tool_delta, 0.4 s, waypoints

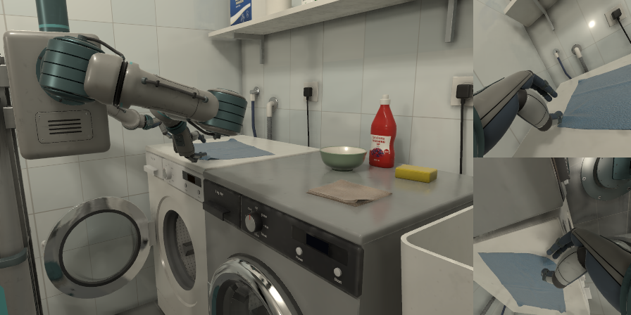R -122 199 1164, 44 22 87, -10 98 -20, 30, tips 15 25 122, 23 70 123, 6 70 123, -9 32 79, -18 32 70. L -275 198 1553, 56 76 33, -45 62 -64, 30, tips 15 -25 122, 23 -70 123, 6 -70 123, -8 -32 78, -18 -32 70. Camera 1107, 0 20 98, 100 2 0

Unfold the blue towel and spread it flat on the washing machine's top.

R500501500500500500499t500499500i501501500m500500500r500499499l500500501 L500500500501499499500t500500500i501499501m500499500r500500499l500500500
